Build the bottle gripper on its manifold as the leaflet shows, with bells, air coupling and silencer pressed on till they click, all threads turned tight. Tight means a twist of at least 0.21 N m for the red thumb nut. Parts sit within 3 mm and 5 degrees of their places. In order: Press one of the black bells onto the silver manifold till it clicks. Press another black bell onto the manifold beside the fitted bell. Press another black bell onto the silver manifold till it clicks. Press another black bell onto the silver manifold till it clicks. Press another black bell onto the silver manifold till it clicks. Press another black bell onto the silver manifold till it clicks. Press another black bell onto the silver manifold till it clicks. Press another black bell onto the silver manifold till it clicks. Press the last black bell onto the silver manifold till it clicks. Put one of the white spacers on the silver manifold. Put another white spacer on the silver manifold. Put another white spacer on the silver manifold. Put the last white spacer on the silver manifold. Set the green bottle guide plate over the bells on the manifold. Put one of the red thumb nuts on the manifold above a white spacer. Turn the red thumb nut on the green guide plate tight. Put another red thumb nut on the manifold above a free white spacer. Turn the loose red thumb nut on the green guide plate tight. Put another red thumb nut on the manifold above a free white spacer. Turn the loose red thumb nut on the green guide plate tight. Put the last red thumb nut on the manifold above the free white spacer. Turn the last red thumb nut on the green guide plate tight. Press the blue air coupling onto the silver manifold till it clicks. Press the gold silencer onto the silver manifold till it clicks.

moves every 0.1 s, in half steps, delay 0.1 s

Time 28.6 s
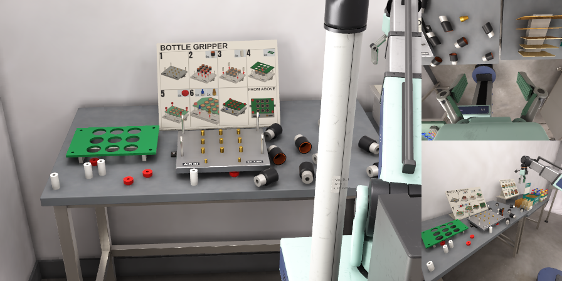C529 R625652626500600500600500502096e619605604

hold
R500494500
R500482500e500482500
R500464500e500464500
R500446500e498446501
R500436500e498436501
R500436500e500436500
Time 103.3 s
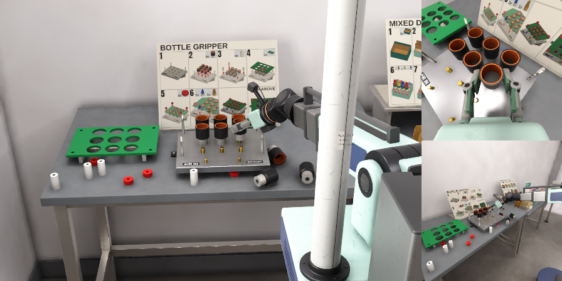C529 R519709648442557558571500571043e558672591

hold
hold
R500508500
R500516500
R500520500
R500518500
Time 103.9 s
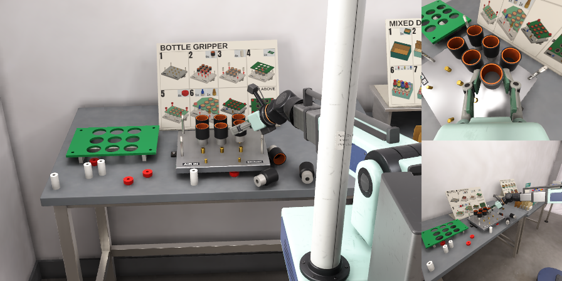C529 R519711648442557558571500571043e558673591

R502518499
R500520500
R500522500
R500518500
R500506500
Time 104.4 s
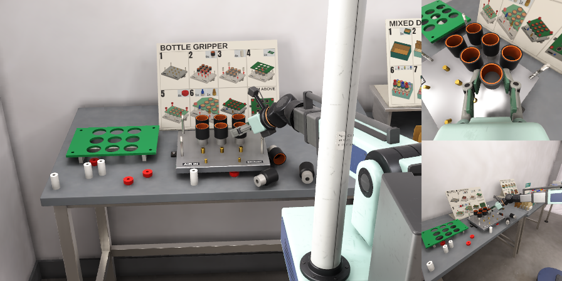C529 R519712648441556559571500571043e558675591

R500494500
R499492498
hold
hold
R502492499
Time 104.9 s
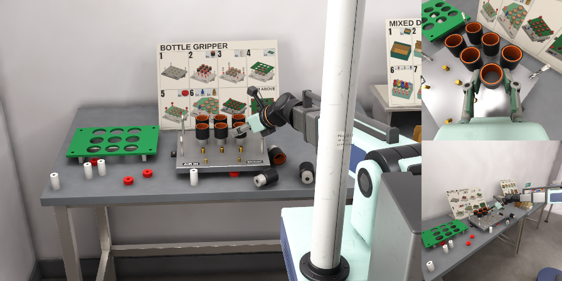C529 R519712648442558558571500571043e557674591

hold
hold
R502494499
R500498500501500502510
R500500500501500502508
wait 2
R500498497
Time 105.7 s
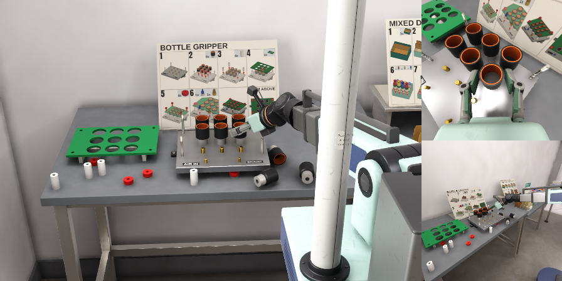C529 R519712648442557558571500571051e557674592

R503482495
R509464489497500500500
R524452479486502499500
R540450467472504498500
R557464456455510497503
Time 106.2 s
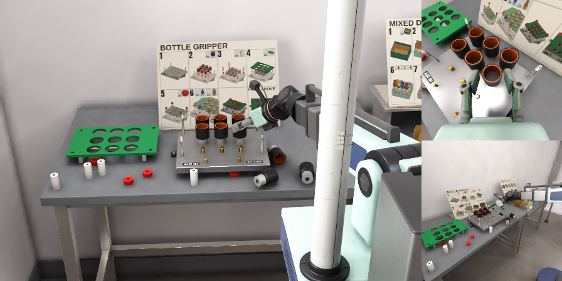C529 R521706646442560556571503570051e559670590

R569480445439514494504
R575492440431520491500
R579496439427524487500
R581496437427526484500
R582496436429528480504
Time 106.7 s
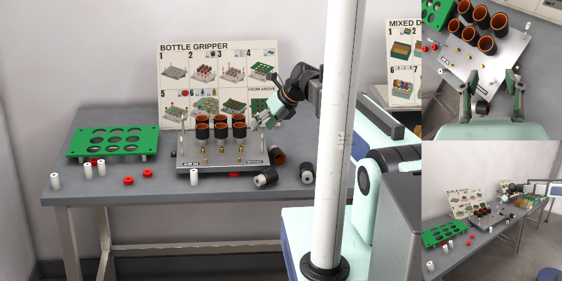C529 R536702634451582530580528553055e567655592

R582496436431530475500
R579496436432530471500
R578498440437530467500
R573500444443530465503
R566506448448528465500
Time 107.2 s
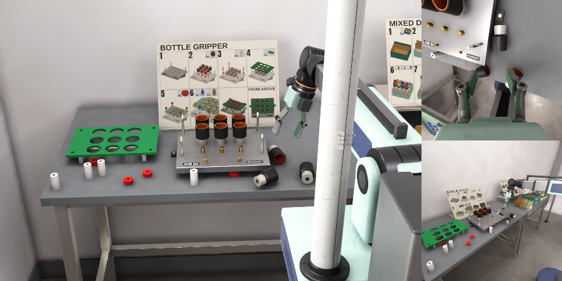C529 R553701620471596494594530519061e572647598

R557514453453526467500
R550542459454524466500
R543568467454524466500
R527578479464520471500
R512570489476514479500
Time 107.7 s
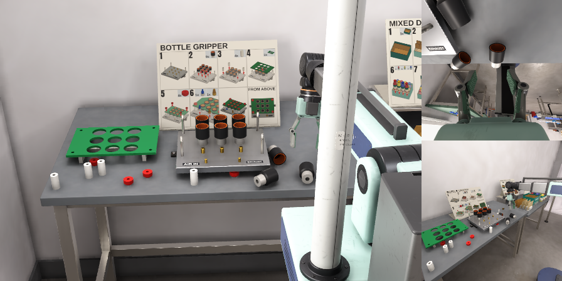C529 R564709611490593465599508493062e573653605

R505544496
hold
R500506500
hold
hold
